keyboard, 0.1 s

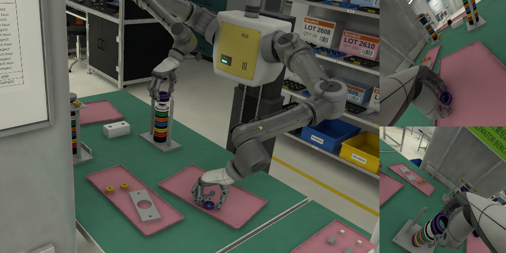R -55 547 1418, 0 100 0, -76 0 -65, 47, tips 13 19 134, 26 81 136, 6 82 136, -11 47 60. L 131 732 998, 0 100 0, 95 0 -30, 39, tips 14 -23 134, 26 -79 135, 7 -79 135, -11 -44 71. Base. Camera 755, 4 43 90, 100 -9 0

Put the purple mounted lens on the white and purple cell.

R> f4 x14
